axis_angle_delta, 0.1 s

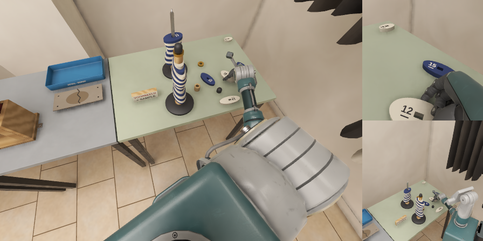R 452 -609 16, 47 7 -88, 14 -99 0, 35, tips 15 12 124, 15 81 126, 7 43 74, -10 40 66, -21 40 59. Base. Head -34 63. Camera 104 -41 652, 37 -25 -89, -57 -82 0

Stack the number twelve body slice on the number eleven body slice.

position: 0.0 -0.1 -0.1; gripper: 1.7; thumb: 0.2 1.9 -0.3; index: 0.2 -2.0 -0.3; middle: 0.0 0.0 -0.3; ring: 0.0 0.0 -0.3; little: 0.0 0.0 -0.2
base: 0.0 0.0 0.0
